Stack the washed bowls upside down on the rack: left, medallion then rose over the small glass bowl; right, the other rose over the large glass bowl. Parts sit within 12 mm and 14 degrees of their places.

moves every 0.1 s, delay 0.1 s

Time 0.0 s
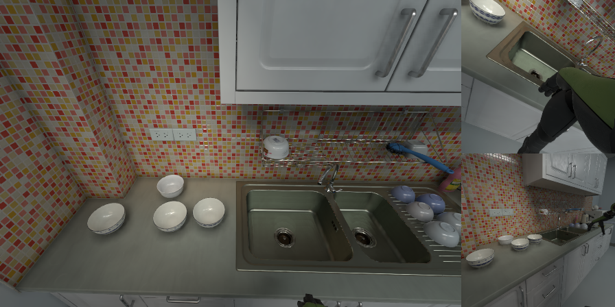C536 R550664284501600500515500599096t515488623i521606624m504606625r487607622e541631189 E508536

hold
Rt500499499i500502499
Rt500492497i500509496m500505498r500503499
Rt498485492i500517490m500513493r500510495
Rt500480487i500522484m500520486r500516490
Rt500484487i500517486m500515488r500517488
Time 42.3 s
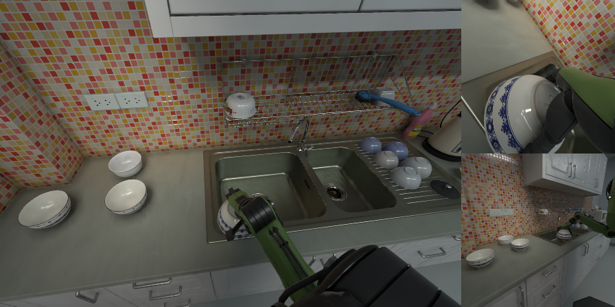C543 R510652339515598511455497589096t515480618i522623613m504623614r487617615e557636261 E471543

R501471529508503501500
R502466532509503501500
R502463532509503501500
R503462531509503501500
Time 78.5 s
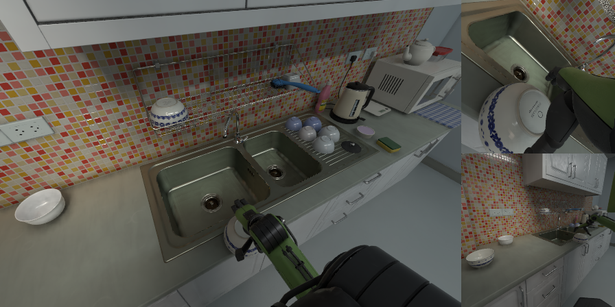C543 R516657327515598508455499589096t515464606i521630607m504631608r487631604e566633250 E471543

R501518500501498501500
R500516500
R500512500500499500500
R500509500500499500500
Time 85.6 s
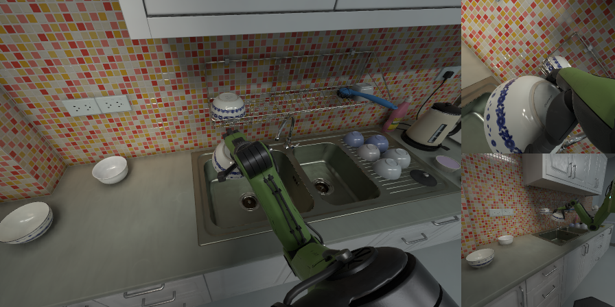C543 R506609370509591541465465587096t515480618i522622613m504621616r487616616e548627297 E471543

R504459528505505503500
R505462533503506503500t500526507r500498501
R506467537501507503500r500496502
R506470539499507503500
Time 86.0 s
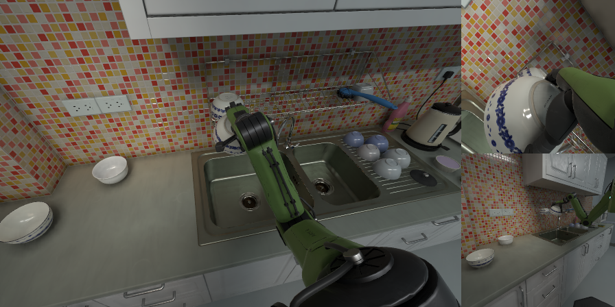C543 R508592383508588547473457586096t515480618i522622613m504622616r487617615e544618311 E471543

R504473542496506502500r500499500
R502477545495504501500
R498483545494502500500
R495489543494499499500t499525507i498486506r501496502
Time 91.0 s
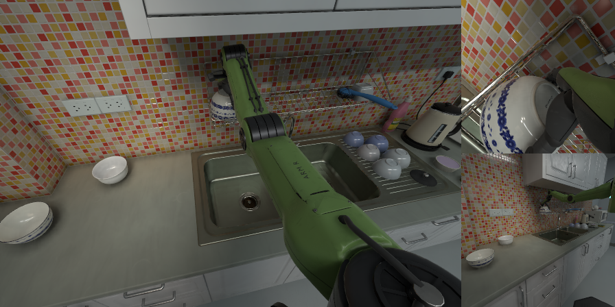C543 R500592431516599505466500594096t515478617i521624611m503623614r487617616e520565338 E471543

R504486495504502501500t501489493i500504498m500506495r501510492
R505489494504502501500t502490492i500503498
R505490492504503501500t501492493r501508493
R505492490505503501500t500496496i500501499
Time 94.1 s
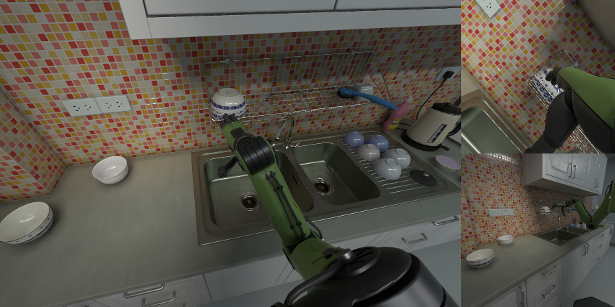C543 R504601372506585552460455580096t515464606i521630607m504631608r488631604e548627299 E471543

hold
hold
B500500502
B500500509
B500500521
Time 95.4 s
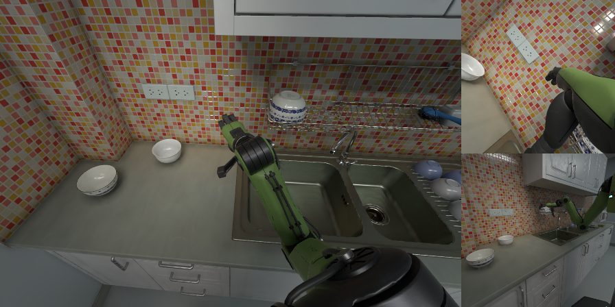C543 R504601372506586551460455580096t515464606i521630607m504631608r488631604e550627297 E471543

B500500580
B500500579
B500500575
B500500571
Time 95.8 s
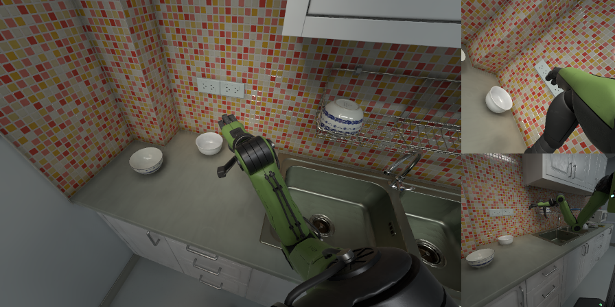C543 R504601372506586551460455580096t515464606i521630607m504631608r488631604e550627297 E471543

B500500565
B500500557
B500500547
B500500538
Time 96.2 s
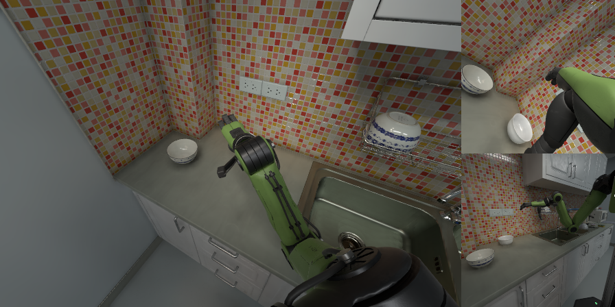C543 R504601372506586551460455580096t515464606i521630607m504631608r488631604e549627298 E471543

R501500500 B500500527
B500500515
R501500499
R501500499
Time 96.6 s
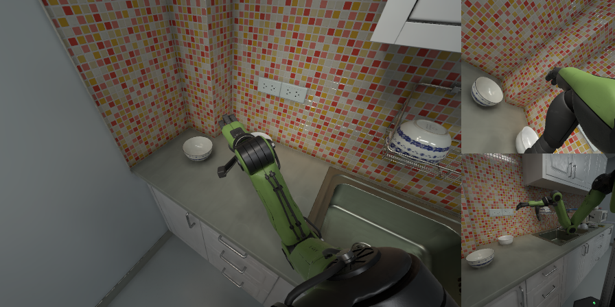C543 R504601372506586551460455580096t515464606i521630607m504631608r488631604e548627299 E471543

hold
hold
hold
R500504510499501501500t500505505i500492507m500493506r500494506
R501509521498503502500t500512509i500486510m500488510r500488510
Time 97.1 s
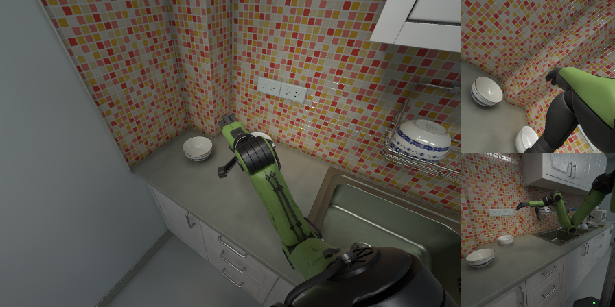C543 R504601372506585552460455580096t515464606i521630607m504631608r488631604e548627298 E471543

R502514533497505503500t500512509i500486511m500488510r500488510
R504518542496507503500t501509507i500486509m500488509r500487509
R507522545495508504500t501506504i500488508m500488508r500488508
R509524546496508504500i500486506m500487506r500488506
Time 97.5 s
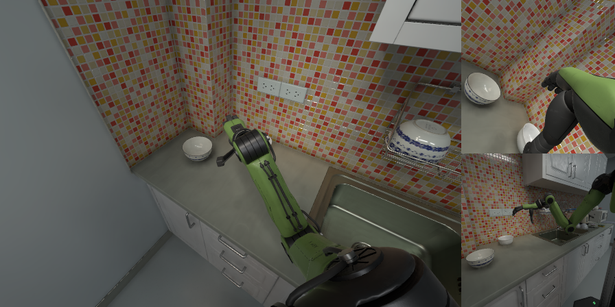C543 R505607385506588547468458585096t515476616i521615619m504617619r488618615e548624302 E471543

R512525545496508504500t500504502i500487504m500487504r500488504
R515526543496509505500t500505503i500490502m500488502r500488501
R518528541496509505500t500508504i500490500m500488500r500488500
R521530539496510505500t500509504i500488500m500489500r500488500
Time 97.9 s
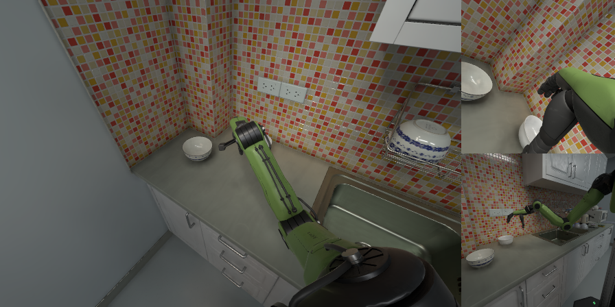C543 R510618403506592539481462591096t515481620i521599625m504601626r488602622e546620309 E471543

R524531537496510505500t500512503i500489500m500489500r500487500
R527532534496510505500t500511502i500488500m500488500r500487500
R529533530496511506500t500510501i500495500m500489500r500490500
R530533526496511506500t500513500i500495500m500495500
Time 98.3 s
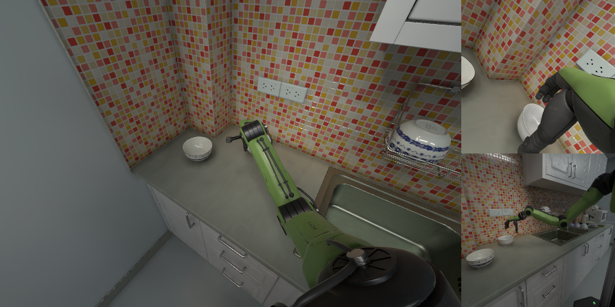C543 R519632419504595532497468595076t515495624i521585625m504587625r488586621e546615315 E471543

R528530520497510505500t500512500m500496500
R526525514498508504500t500511500
R521520509498507503500t500502500i500497500
R516514506498505503500t500513499i500491499m500495499
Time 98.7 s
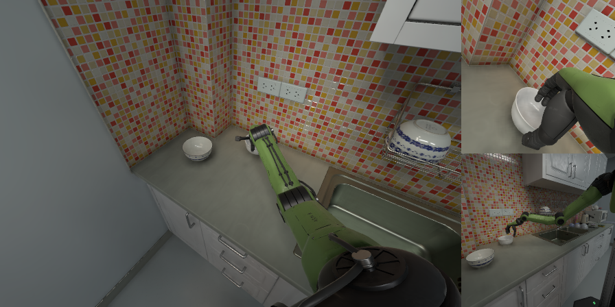C543 R530645427501597526513474596056t515508624i521580625m505580625r488580622e546609320 E471543

R509507503t500501500i500499500m499500500
R504501501500501500500t500513499i500496499m500497499
R501499499t500499500i500505500m500502500
Rm500502500
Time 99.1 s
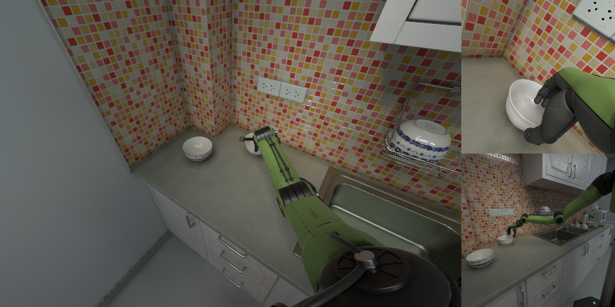C543 R534649429500597524518476595046t515515624i521576625m504578625r488580622e546607322 E471543

hold
hold
hold
R500504502t500504500i500496500m500496500r500496500
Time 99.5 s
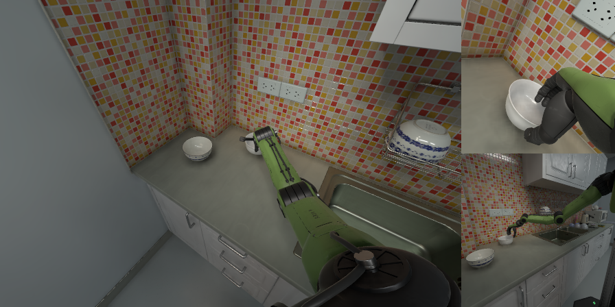C543 R535649429500597525518476595049t515515624i521579625m504579625r488580622e546608321 E471543

R501509505500499500500t500505500r500495500
R501515507i500495500m500495500r500495500
R502520507500498500500t500504500i500496500m500496500r500495500
R501520505t500504500i500496500m500496500r500495500
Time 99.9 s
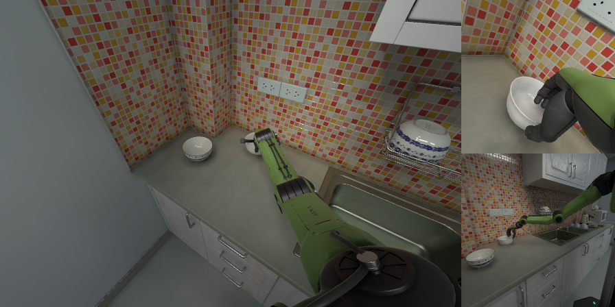C543 R535654431499597524517476596040t515519624i521574625m504575625r488575622e544606323 E471543

R501517503501498500500i500496500m500496500r500495500
R501513501t499503500i500496500m500496500r500495500
R501509500t499504500i500496500m500496500r500495500
R500505500i500496500m500496500r500495500
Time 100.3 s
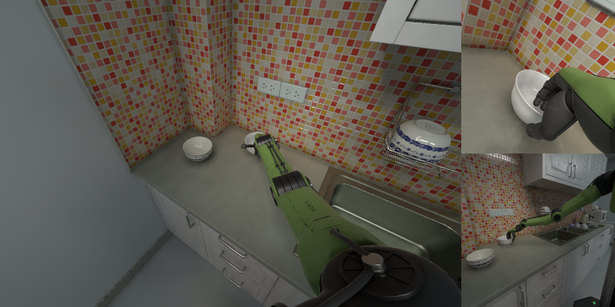C543 R535661433499597525515475596031t515523624i521569625m504570625r488569622e541602326 E471543

R500501500500500500500t500504500i500496500m500496500r500495500
Rt500504500i500496500m500496500r500495500
Rt500504500i500496500m500496500r500495500
Rt500504500i500496500m500496500r500495500
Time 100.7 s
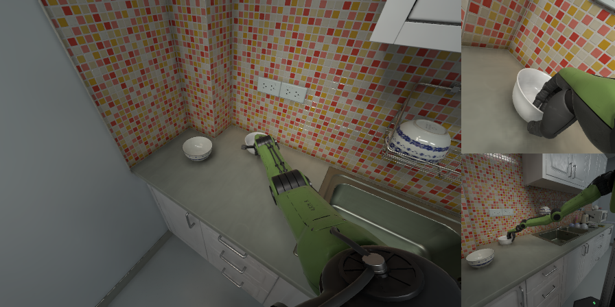C543 R535662433499597525515475596022t515528624i521564625m504565625r488563622e541601326 E471543

Rt500504500i500496500m500496500r500495500
Rt500504500i500496500m500496500r500495500
Rt500504500i500496500m500496500r500495500
Rt500505500i500496500m500496500r499500500
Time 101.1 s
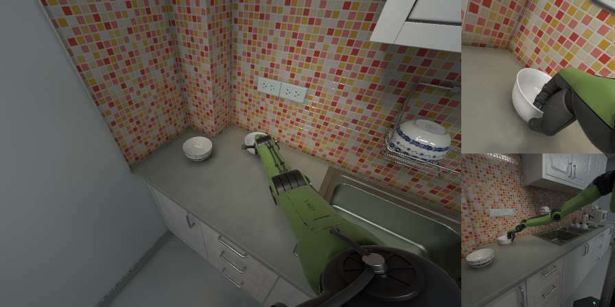C543 R535662433499597525515475596012t515532624i521560625m504560625r488557622e541601326 E471543

Rt500505500i500496500m500495500
Rt500505500i500496500m500495500r500501499
Rt500505500i500496500m500495500
Rt500499500i500495500m500496500
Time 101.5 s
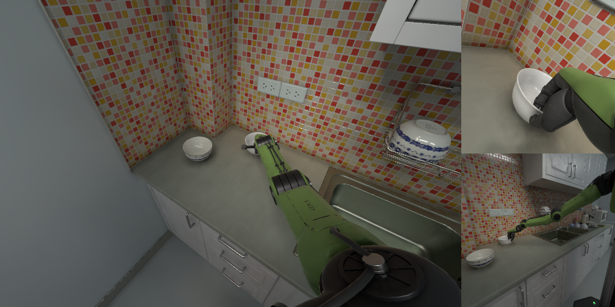C543 R536662432499597525515476596002t515537625i521555625m504554625r487558622e541601326 E471543

Rt501507498i500497499m500499499
Rt502521491i499490495m500495497r500498499
Rt504534483i499484491m501492495r500496499
Rt505536480i499482490m501490494r501496498
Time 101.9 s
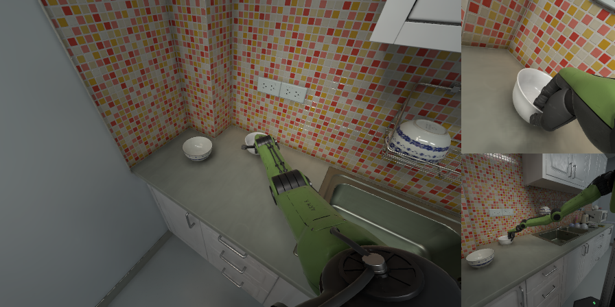C543 R536662432499597525515476596000t515540624i521553625m504553625r487558621e541601326 E471543

Rt504534481i499481490r501495498
Rt504533482
Rr500497499
Ri500480490
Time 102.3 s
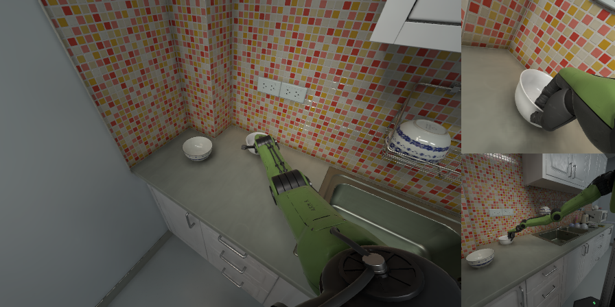C543 R535662432499597525515476596000t516541623i519553625m505552624r488556620e541601326 E471543

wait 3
R500499500
hold
hold
R500495500
R500490499
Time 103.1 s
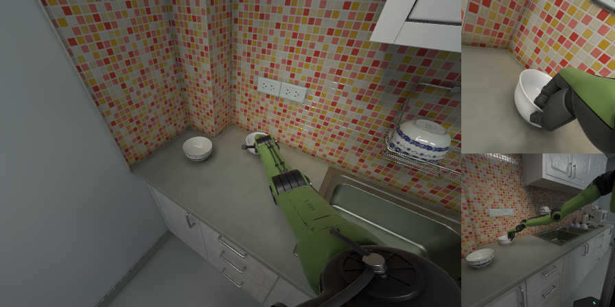C543 R536662433499597525515476596000t516541623i521553625m505552624r488556621e541601326 E471543

R499486497500501500500
R498483496500501500500
R498478495501502500500
R498475494t502531483i498478489r500496499
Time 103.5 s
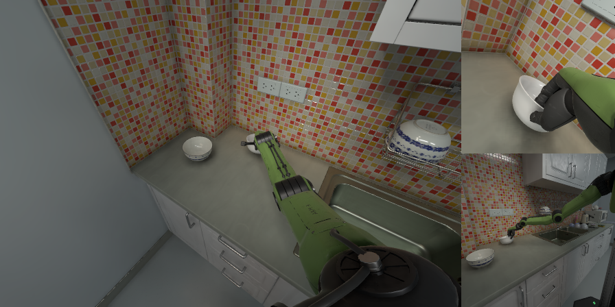C543 R535655431499597525516476596000t517542623i521555625m505553624r488556621e543604324 E471543

R496478493502498497500
R495484493503493493500
R494493494503490491500t501530484r501495498
R494499496504489490500
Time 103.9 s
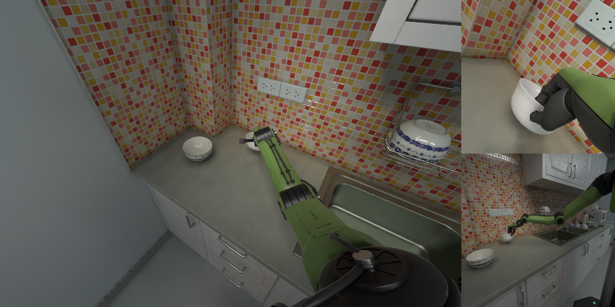C543 R534648429504596528509472596000t517542623i522555625m505553625r487556621e546609320 E471543

R494503496504488490500
R495504495505488490500
R494503495505488489500
R494503494505488489500
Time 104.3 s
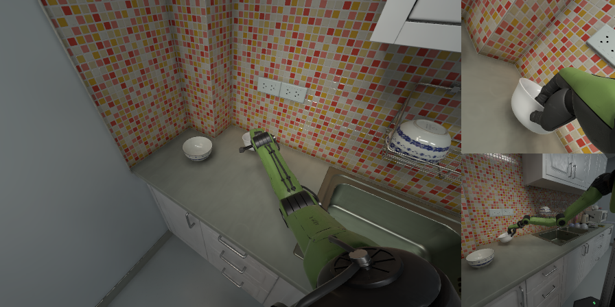C543 R532649427513593535489467594000t517542623i522555625m505553625r488556621e547612317 E471543

R494502494506488489500
R494503493506488488500
R494502493507488488500
R494503493507488487500
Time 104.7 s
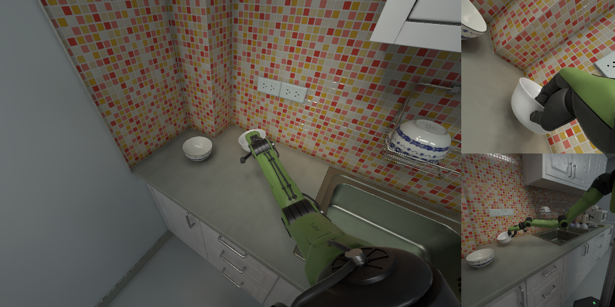C543 R529650425522587545466463587000t517542623i522555625m505553625r488556621e549616313 E471543

R493502493507488487500t500529485i498476488
R493501492507488487500
R494501491508489487500
R494501491508489487500
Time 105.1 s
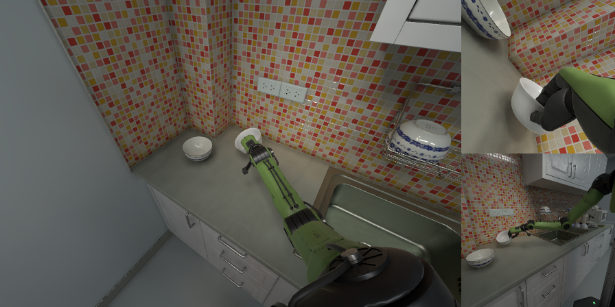C543 R527651422529576558444464575000t516542623i520555625m505553625r488556621e550620308 E471543

R493500491508489487500
R493500490508489487500
R493500489509490487500
R493499489509490487500
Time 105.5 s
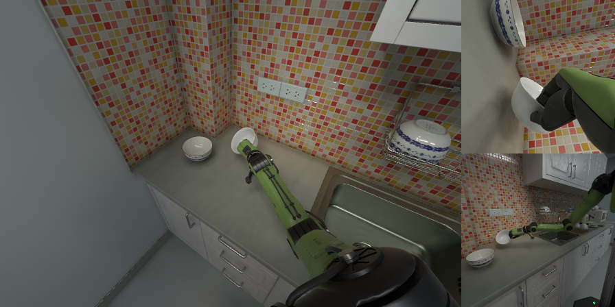C543 R524651419532563571427469561000t516542623i520555625m505553625r488556621e552623303 E471543

R493498489509490487500t500529485r501494497
R493498488510491487500
R493498487510491486500
R494497487510491486500
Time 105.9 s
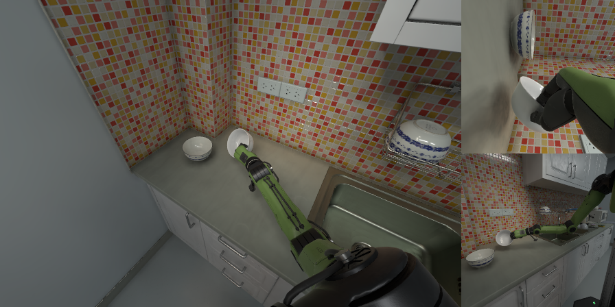C543 R521650414532546583414478545000t516542623i520554625m505553625r488556621e553626297 E471543

R494496487511492487500
R493496486511492487500
R493496485511492487500
R493495484512492487500
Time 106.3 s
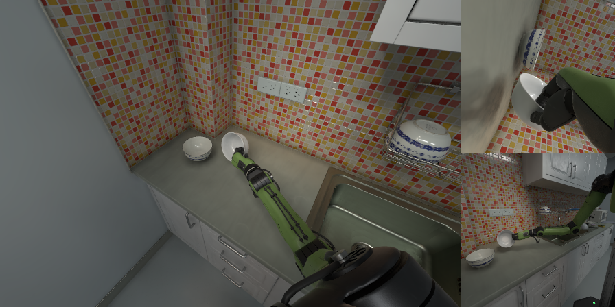C543 R518648409529526592406491532000t516541623i520554625m505553625r488556621e556629291 E471543

R493495483512493488500
R493494483512493488500
R494494483513494487500i499480489
R494493482513494487500
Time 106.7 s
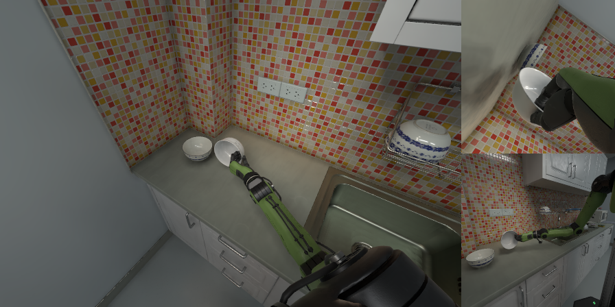C543 R514645402521505598402505521000t515540624i520552625m505553625r488557621e558631285 E471543

R494492481513495488500
R494491480514495488500t501532484i498483492
R494491479514495489500
R494491478514496489500
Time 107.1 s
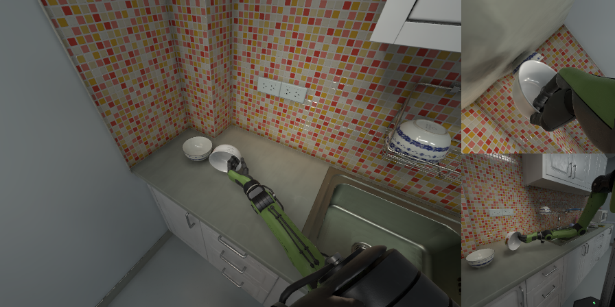C543 R512641393512482598403520516000t515539624i521551624m505552624r489557621e560632278 E471543

R494491477514496488500
R495490477515497489500
R496490476515497489500
R496489475515498489500
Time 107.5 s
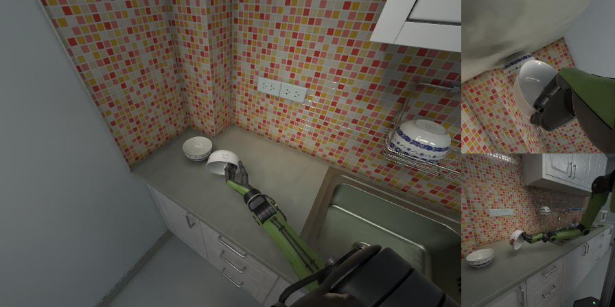C543 R509637383502461592407533516000t514539624i520551624m505552624r488557621e563633271 E471543

R496489474516498489500t502533483i500483491r500494497
R496488474516499490500
R497487473516499490500
R498487472516500490500
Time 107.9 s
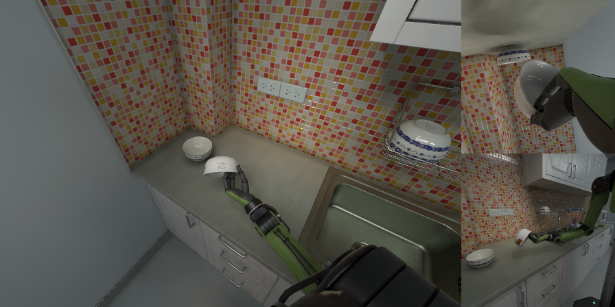C543 R507631371492442581413544523000t514539624i519551624m505552624r488556620e566634263 E471543

R498487472516501491500
R498487471517501491500
R499487470517502491500
R500486470517502492500
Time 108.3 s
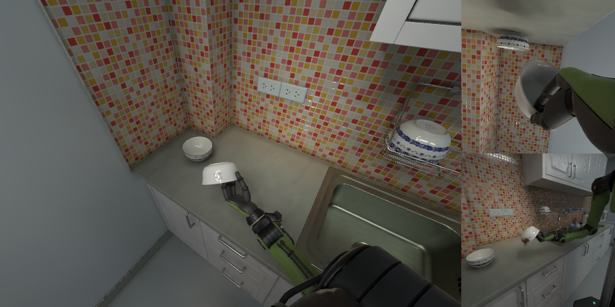C543 R506625358483426565421550535000t515539624i519551624m505552624r488556620e568633255 E471543

R501486470517502492500
R502486471516503492500
R501487474514503493500t503533483i500482491m500491496r500496498
R501489478512503495500
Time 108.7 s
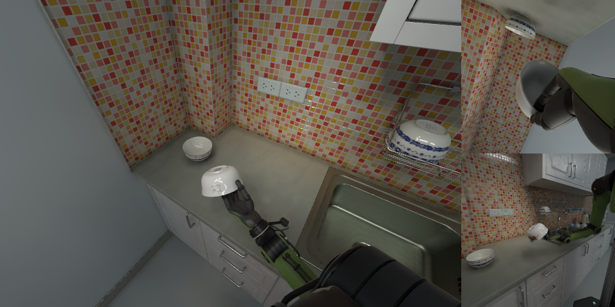C543 R506619345475416548429549550000t515539624i519552624m505552624r488555620e571631248 E471543

R501492483510503496500
R501494488508502498500
R501496493504501499500
hold
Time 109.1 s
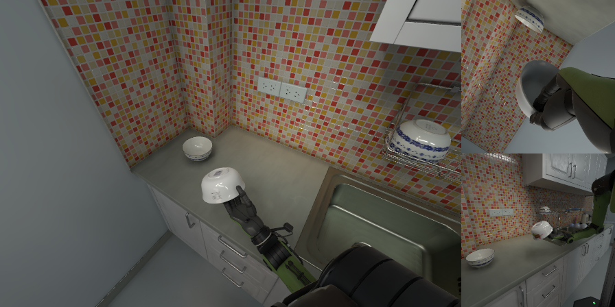C543 R507616338472412537433546559000t515539624i521552624m505552624r488555620e572630243 E471543

hold
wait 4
Rt502534482i499483491r501497499
hold
hold
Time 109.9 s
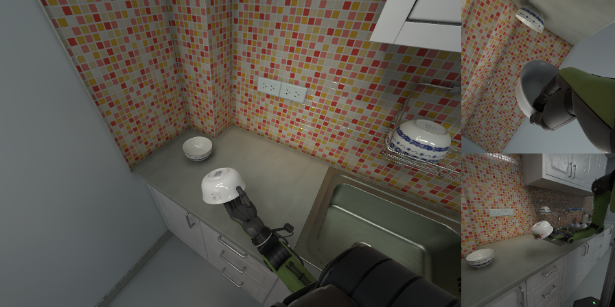C543 R507616338471412537434546559000t515539624i520552624m505552624r488555620e573630243 E471543

B500500498
Ri500481490m499491495r500498499 B500500492
B500500483
B500500473
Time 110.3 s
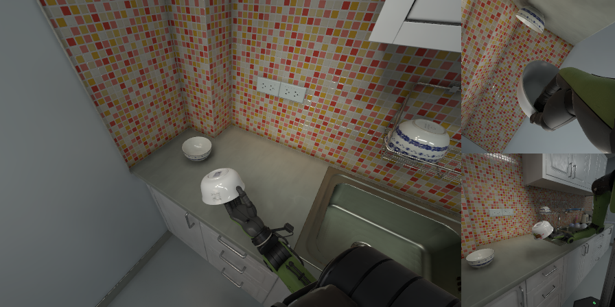C543 R507616338471412537434546559000t515540624i520552624m505552624r488555620e573630243 E471543

Ri499482491m501493496 B500500464
B500500456
R500500499 B500500448
Ri498484492m501492496 B500500441
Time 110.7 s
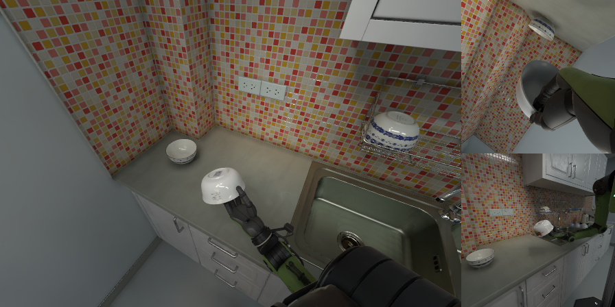C543 R507616338471412537434546559000t516539624i522552624m504552624r488555620e573630243 E471543

B500500434
R500499500 B500500429
Rt502533483i500480491 B500500425
B500500422
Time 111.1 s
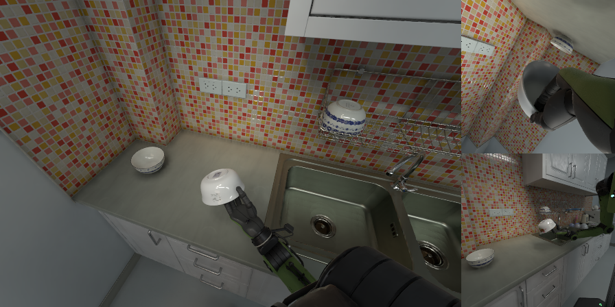C543 R507616338471412537434546559000t515540624i519553624m504552624r488555620e573630243 E471543

B500500419
B500500418
B500500416
B500500417
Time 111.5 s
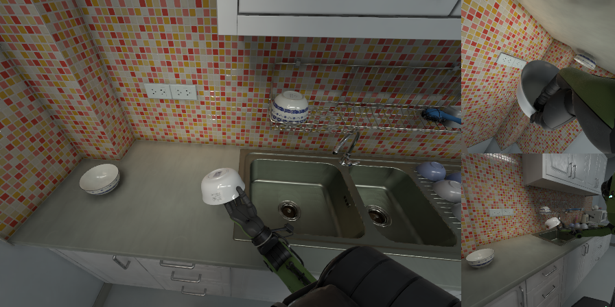C543 R507616338471412537434546559000t515540624i520552625m504552624r488555620e573630243 E471543

B500500419
B500500422
B500500426
Ri499481490m500491496r500499500 B500500431
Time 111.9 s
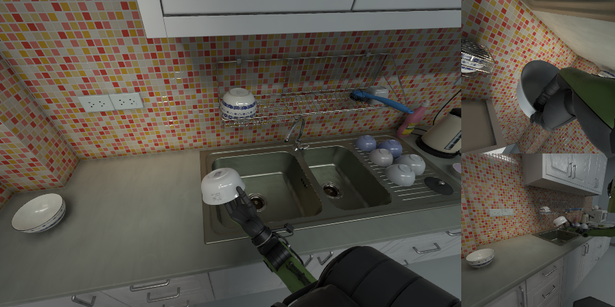C543 R507616338471412537434546559000t515540624i520552625m504552624r488555620e573630243 E471543

B500500437
B500500443
Rt502534482i498484492m501492496r500498499 B500500450
B500500458
